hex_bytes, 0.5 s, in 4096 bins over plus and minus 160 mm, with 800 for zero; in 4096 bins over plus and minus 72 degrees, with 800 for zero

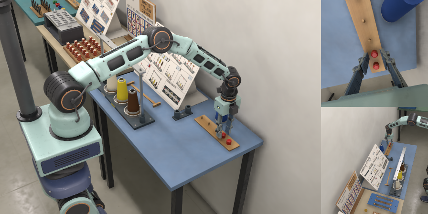R 275 1109 1251, 0 100 0, 85 0 53, 38. Base. Camera 1151, 0 62 79, 100 0 0

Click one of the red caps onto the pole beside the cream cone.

7F77FD840800800800FFF800800800
